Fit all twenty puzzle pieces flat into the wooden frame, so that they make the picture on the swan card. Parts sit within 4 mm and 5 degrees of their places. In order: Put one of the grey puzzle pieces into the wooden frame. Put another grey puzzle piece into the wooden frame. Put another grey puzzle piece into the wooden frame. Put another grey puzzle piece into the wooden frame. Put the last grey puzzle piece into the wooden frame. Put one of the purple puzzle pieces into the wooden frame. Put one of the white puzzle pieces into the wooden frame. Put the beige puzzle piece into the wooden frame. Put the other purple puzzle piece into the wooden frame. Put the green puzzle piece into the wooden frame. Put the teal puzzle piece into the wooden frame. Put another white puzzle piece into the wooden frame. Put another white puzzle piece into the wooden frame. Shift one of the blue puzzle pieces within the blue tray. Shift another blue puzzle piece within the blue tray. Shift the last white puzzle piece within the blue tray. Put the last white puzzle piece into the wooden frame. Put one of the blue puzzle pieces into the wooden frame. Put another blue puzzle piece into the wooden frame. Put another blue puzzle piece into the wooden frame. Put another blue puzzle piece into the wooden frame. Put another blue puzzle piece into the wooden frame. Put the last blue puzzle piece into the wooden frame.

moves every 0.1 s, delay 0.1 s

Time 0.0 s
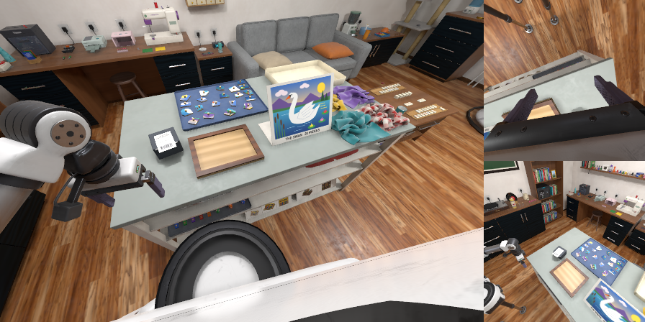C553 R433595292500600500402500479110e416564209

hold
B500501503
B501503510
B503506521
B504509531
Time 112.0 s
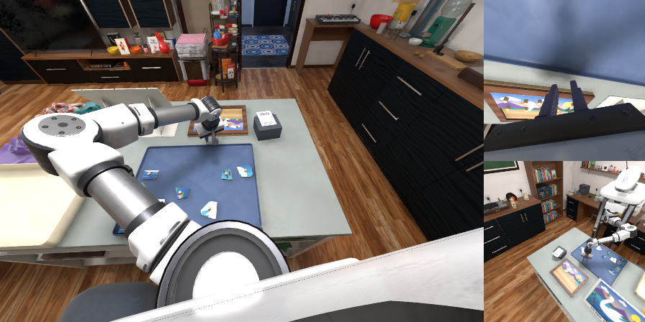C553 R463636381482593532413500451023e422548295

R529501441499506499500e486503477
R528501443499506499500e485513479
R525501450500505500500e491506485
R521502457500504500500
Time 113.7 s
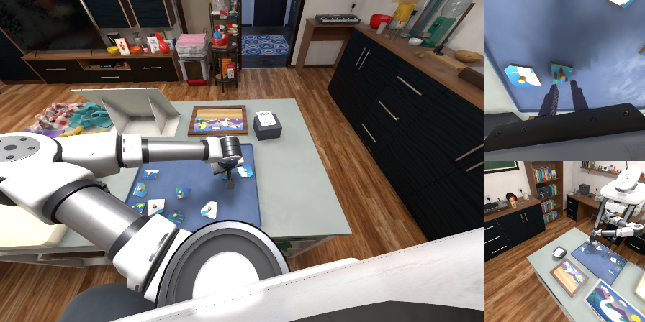C553 R481640344485593533408499461025e417550285

R501516500
R501513500
R500509500500500500475
hold
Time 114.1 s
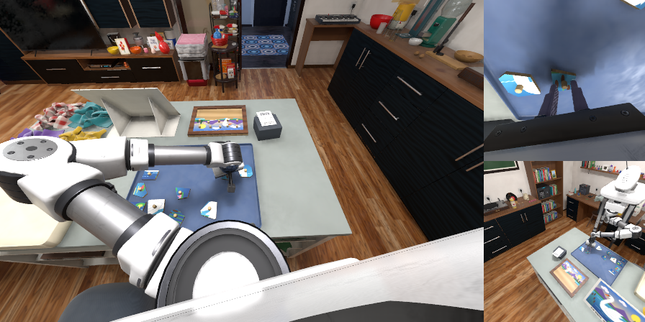C553 R482646344485593533408499461025e417555288

R500501500
hold
hold
hold
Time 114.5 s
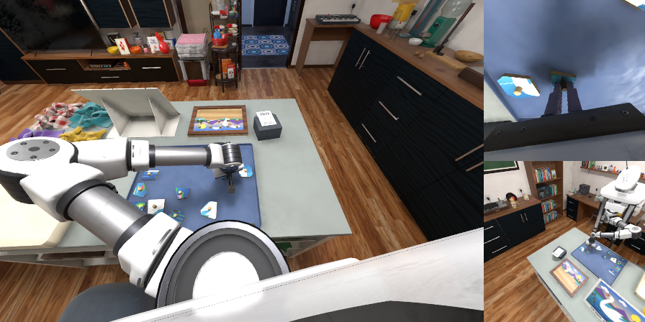C553 R482646344485593533408499461010e417555288

R500499500
R500491500
R500483503
R502479517
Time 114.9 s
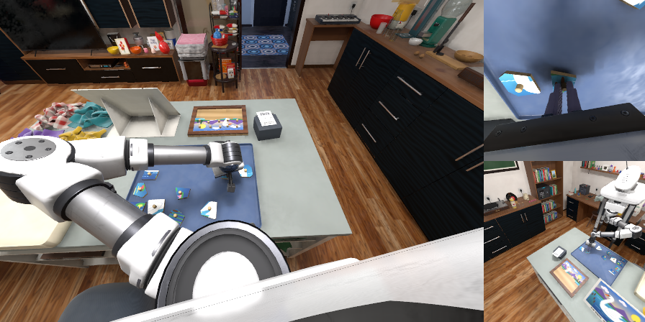C553 R482643345485593533408499461010e417552287

R504479534500501500500
R506486548500502500500
R506493557500502500500
R507498560500502500500e517512532
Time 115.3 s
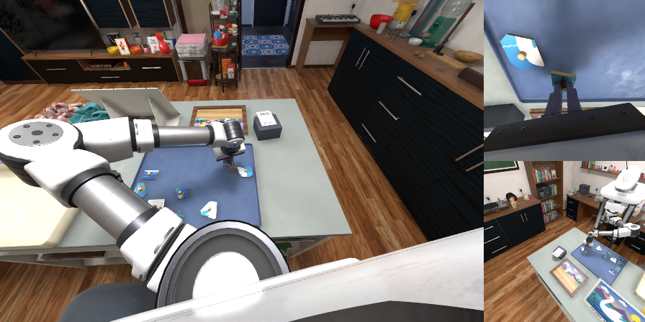C553 R483637361486593533407499463010e421550293

R507500561501502500500
R507500561501503500500
R507500561501503500500
R507500560501502500500
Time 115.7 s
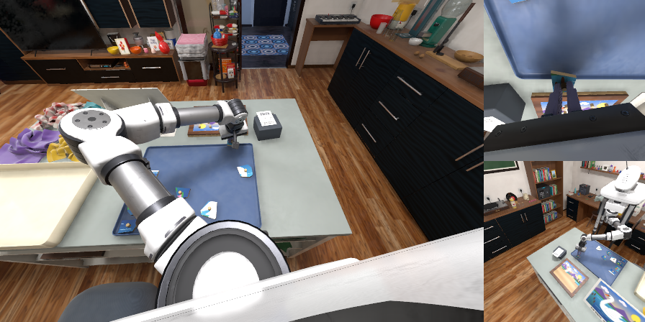C553 R486636391488593533406499467010e432556311

R507500561501502500500
R507501561501503500500
R507501561501503500500
R506501560
